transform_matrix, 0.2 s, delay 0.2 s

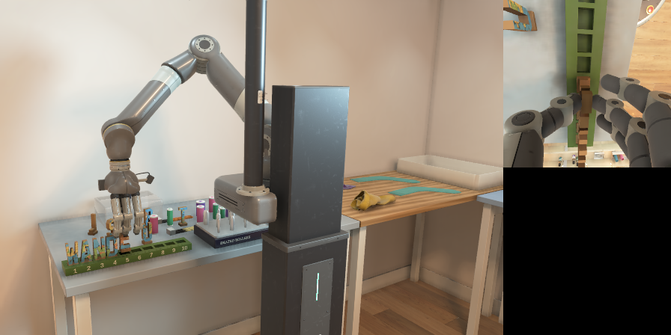R 237 430 107, -9 1 -100, -100 -1 9, 8, tips 0 -18 176, 30 26 178, 0 14 179, -30 25 178. Base. Camera -1005 748 555, 83 -52 -21, -52 -85 2
matrix: 0.013 -0.996 -0.091 0.237 -1.000 -0.014 0.007 0.430 -0.009 0.091 -0.996 0.107; gripper: 0.008; thumb: 0.000 -0.018 0.176; index: 0.030 0.026 0.178; middle: 0.000 0.014 0.179; ring: -0.030 0.025 0.178
base: 0.000 0.000 0.000

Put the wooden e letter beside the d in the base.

matrix: 0.022 -0.993 -0.116 0.238 -1.000 -0.023 0.009 0.431 -0.012 0.115 -0.993 0.102; gripper: 0.000; thumb: 0.000 -0.010 0.172; middle: 0.000 0.002 0.174
